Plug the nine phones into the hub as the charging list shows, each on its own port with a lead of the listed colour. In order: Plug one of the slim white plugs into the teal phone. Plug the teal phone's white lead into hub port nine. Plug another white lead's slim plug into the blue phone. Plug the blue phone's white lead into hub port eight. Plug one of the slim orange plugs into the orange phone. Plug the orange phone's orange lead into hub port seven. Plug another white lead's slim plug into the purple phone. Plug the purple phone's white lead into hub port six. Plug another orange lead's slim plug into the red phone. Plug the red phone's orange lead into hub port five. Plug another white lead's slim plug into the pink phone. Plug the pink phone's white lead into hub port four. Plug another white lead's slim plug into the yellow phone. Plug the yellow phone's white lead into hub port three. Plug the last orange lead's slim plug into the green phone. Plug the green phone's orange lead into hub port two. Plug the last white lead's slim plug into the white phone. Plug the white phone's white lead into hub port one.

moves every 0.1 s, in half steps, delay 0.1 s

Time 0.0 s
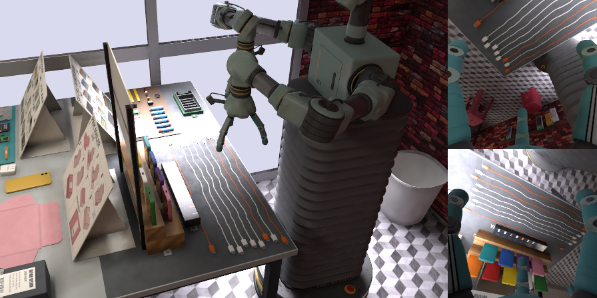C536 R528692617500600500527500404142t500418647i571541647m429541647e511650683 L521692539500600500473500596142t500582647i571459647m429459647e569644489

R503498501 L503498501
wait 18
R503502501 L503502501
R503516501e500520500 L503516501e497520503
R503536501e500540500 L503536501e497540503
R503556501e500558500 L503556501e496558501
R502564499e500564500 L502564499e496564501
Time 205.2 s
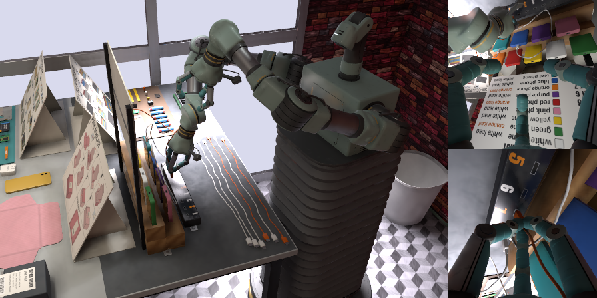C536 R465755578467594491408466482000t500494646i506504648m491506648e492670647 L487669553465593513544529415062t500539641i534481641m466481641e553643501

hold
hold
hold
R508516504t500506497i487491492m514491492 L507504496500502500500t500498498i496502495m503502495
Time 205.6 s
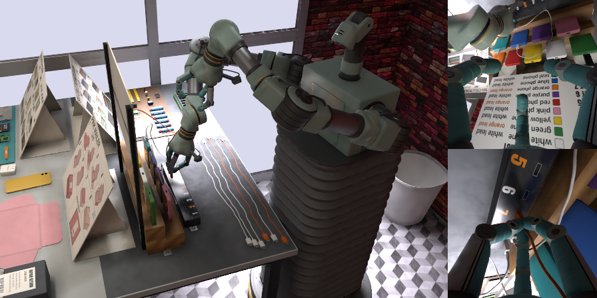C536 R466756578466594490408465481000t500495646i506505648m490507648e492671647 L487669553465593513544529415062t500539641i534481641m466481641e553643501

R508510504t500501498i494495494m508494494 L516510491499504498500t500490494i490506492m510506492
R508506504t500490500i505502497m498500497 L535522483497508497500t500488492i490506493m510506493
R507502502t500483501i513506499m490504499 L553534475496512495500i491505496m509505496
R507498502t500482502i514507500m489505500 L577550466493516492500i492505498m508504498
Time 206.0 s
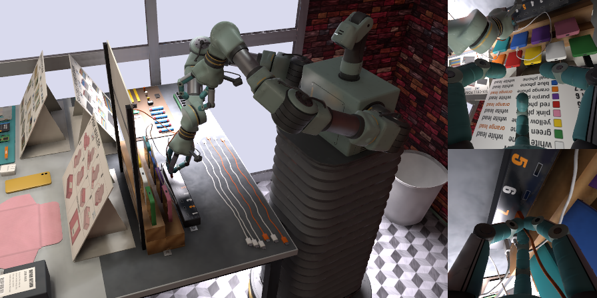C536 R466757578467594491408466481005t500490645i508506646m490508646e492671647 L490671552466593513542527414041t500529634i525486634m475486634e554645496

R506492500t500490501i514506501m488505501e500490492 L595566460493520490500t500498499i495503499m505503499
R511484501i506503500m490504500e501486496 L604590464490526486500t500497500i495503500m505503500
R518478503i501501500m491503501 L602610471487530485500t500495500i496502500m504502500
R531466507 L587632490486534483500t500495500i496502500m504502500e499582456
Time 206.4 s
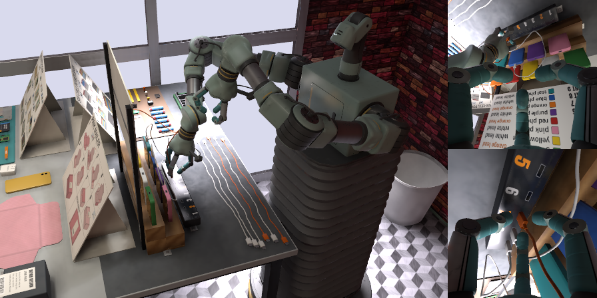C536 R466756578468594491408467481030t500477647i521512646m481511646e492670646 L502680547471595513535523409030t500526633i519490632m481489633e557650487

R545454511t500495500i503502500m491504501 L568644508486534481500t500495500e486588481
R551440516500496500500t500486500i511506500m487507500 L542652529486534481500t500496500e471594509
R550430520500492500500t500480500i517510500m486509500 L522654544486534483500t500499500e464588532
R536422529502486499500i514508500m490507500 L505652557488532483500t500499498i497502498m503502498
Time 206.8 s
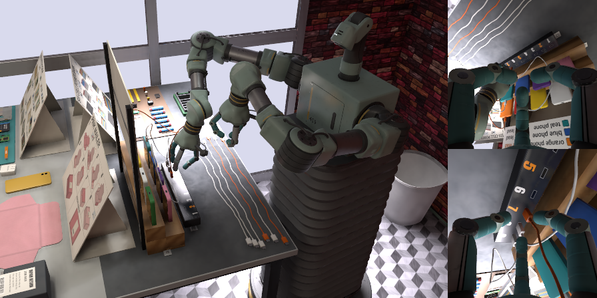C536 R472750580468594491408467481043t500472647i524514646m471516647e493665649 L513702547482598509519513403020t500520633i515492632m485491633e556663482

R523418533503482497500m495504500 L495652564489530485500t500498500i500500501m501500500
R510418539503478497500m499501500 L488650569489528485500t500498499i498501499m502501499
R505418542503476497500 L485650567490528486500t500496499i496502498m504502498
R500418548503474497500 L483646560490526488500t500499500i501499500m499500500
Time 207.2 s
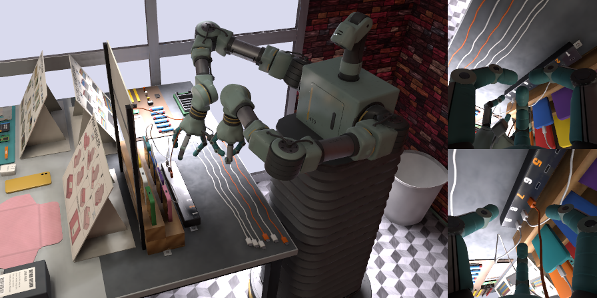C536 R476737585470595489410468471072t500456647i538522647m462522647e498658660 L513730558494600504501504400016t500518632i513492632m487492632e547679495

R498418555505472496500 L481640548491522490500t500500501m498499501
R496418560505472496500 L480624529494516495500
R496418562505470494500 L481606514
R496418560503470495500 L484578503
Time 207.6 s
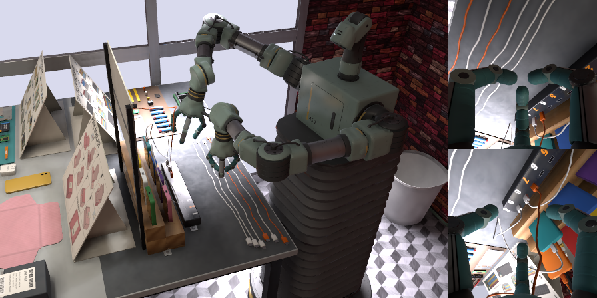C536 R475726593473595487414470459072t500456647i538522647m462522647e503656669 L510750565500600500491500400017t500517632i514492632m486492632e545688503

R495414558503470495500 L489552497
R495412552505470496500 L495528497
R495408544505472496500
R495410533505474496500
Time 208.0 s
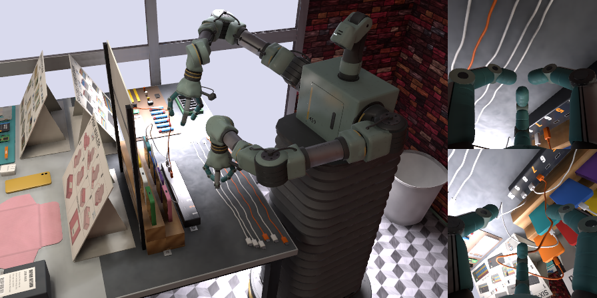C536 R474713602478596484421473445072t500456647i538522647m462522647e510656679 L507761565500600500489500401018t500517632i515491632m486492632e545695506

R496416522503476497500
R498432513503480497500
R500450508502486499500
hold
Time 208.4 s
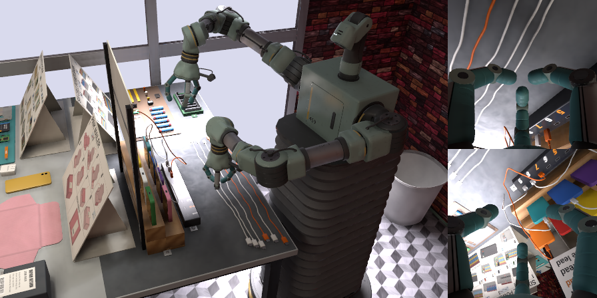C536 R473700607482597483429475434072t500456647i538522647m462522647e513653680 L507761565500600500489500401018t500517632i515491632m486492632e545695506

hold
hold
hold
R502496499
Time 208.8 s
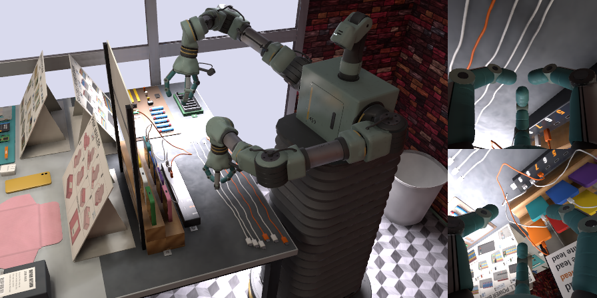C536 R473697608483597483431476432072t500456647i538522647m462522647e513652680 L507761565500600500489500401018t500517632i515491632m486492632e545695506

hold
hold
hold
L502496499
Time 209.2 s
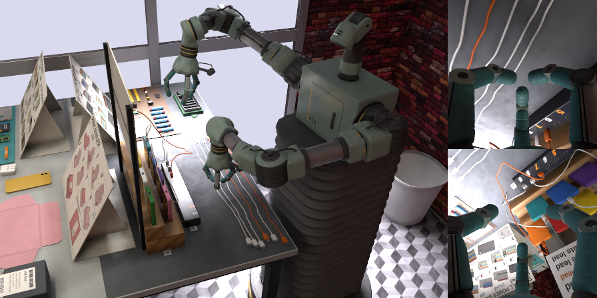C536 R473697608482597483431476432072t500456647i538522647m462522647e513651680 L507761565500600500489500401018t500517632i515491632m486492632e545695506

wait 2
L502504499
L502514499
L499532498
L499544498
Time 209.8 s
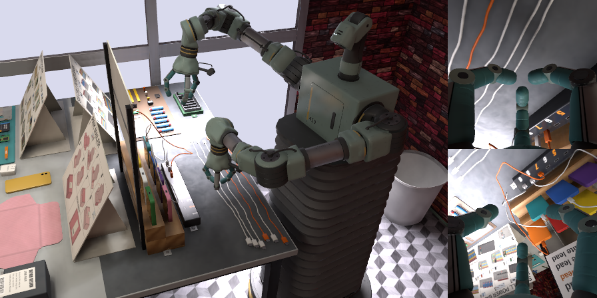C536 R473697608482597483431476432072t500456647i538522647m462522647e513651680 L507763565500600500489500401018t500517632i515491632m486492632e545696506

L501552497
L502550499
L502540499
L504530501
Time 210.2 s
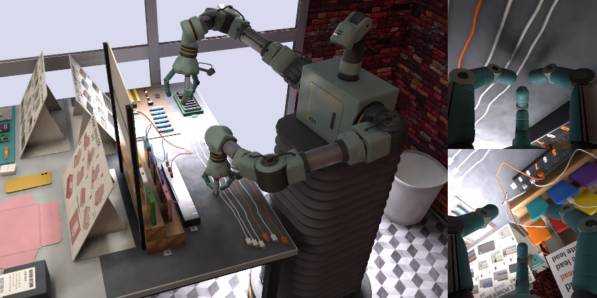C536 R473697608482597483431476432072t500456647i538522647m462522647e513652680 L506772565500600500489500401018t500517632i515491632m486492632e546702507

L504518499
L504508499
hold
hold
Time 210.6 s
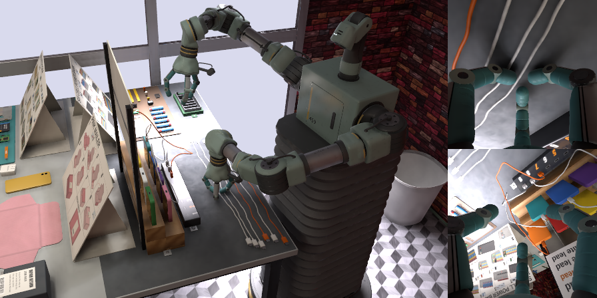C536 R473697608482597483431475432072t500456647i538522647m462522647e513652680 L507774565500600500489500401018t500517632i515491632m486492632e546704507

Lt500495500i496502500m504502500
hold
Lt500495500m504502500
Lt500496500i497502500m504502500
Lt500496500i497502501m504502500
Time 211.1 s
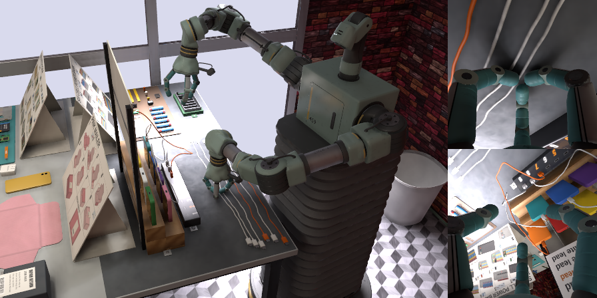C536 R473697608482597483431476432072t500456647i538522647m462522647e513652680 L507774565500600500489500401008t500511632i511493632m490494632e546704507

Lt500496500i497502501m504503500
Lt500496500i496502500m504503500
Lt500495500i496503500m504503500
Lt500495500i496503500m504503500
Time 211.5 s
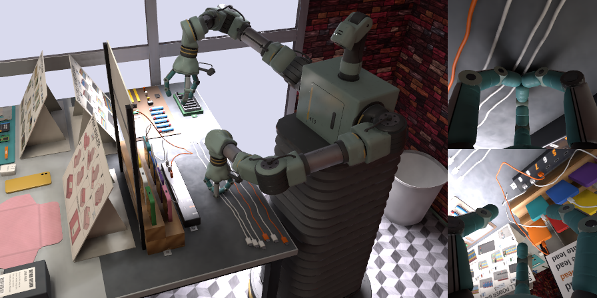C536 R473697608482597483431475432072t500456647i538522647m462522647e513652680 L507774565500600500489500401000t500507633i508495633m493496633e546703507

Lt500497500i500501500m505503500
L502502499t500500499m506503499
Lt500496497i496503497m505503496
Lt500492495i491505494m508505493
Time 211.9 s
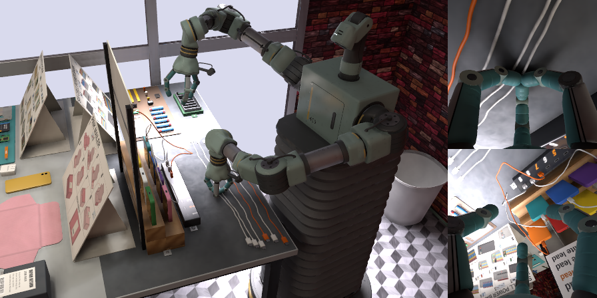C536 R473697608482597483431475432072t500456647i538522647m462522647e513652680 L506773565500600500489500401000t500507634i509495634m495497634e546703507

Lt500489493i487507491m511507490
Lt500489492i487507490m512507489
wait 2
L504494499
Rt500504500i496498500m504498500 L504482499
Rt500512500i490494500m511494500 L507462489501502502500
Rt500512500i490494500 L511442480501504504500
